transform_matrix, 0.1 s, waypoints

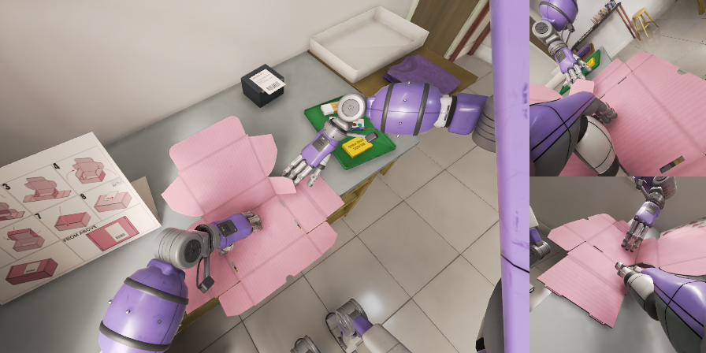R 488 -206 815, 1 0 -100, 1 100 0, 29, tips 55 104 75, 26 143 98, 5 154 102, -18 145 97. L 440 88 814, 10 -2 -100, -3 100 -2, 96, tips 15 13 123, 21 -106 124, 4 -106 125, -13 -107 122. Base. Camera 243 101 1453, 44 -24 -87, -56 -83 -6
right matrix: -1.000 0.008 0.009 0.488 0.008 1.000 -0.003 -0.206 -0.009 -0.003 -1.000 0.815; gripper: 0.029; thumb: 0.055 0.104 0.075; index: 0.026 0.143 0.098; middle: 0.005 0.154 0.102; ring: -0.018 0.145 0.097
left matrix: -0.995 -0.029 0.097 0.440 -0.031 0.999 -0.017 0.088 -0.096 -0.020 -0.995 0.814; gripper: 0.096; thumb: 0.015 0.013 0.123; index: 0.021 -0.106 0.124; middle: 0.004 -0.106 0.125; ring: -0.013 -0.107 0.122
base: 0.000 0.000 0.000

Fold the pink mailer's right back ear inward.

right matrix: -1.000 0.004 0.007 0.473 0.004 1.000 0.013 -0.197 -0.007 0.013 -1.000 0.824; gripper: 0.030; index: 0.027 0.143 0.097; ring: -0.018 0.144 0.097
left matrix: -0.996 -0.032 0.085 0.439 -0.031 0.999 0.020 0.090 -0.086 0.017 -0.996 0.804; gripper: 0.095; thumb: 0.016 0.011 0.123; index: 0.021 -0.104 0.124; middle: 0.003 -0.106 0.126; ring: -0.012 -0.107 0.122
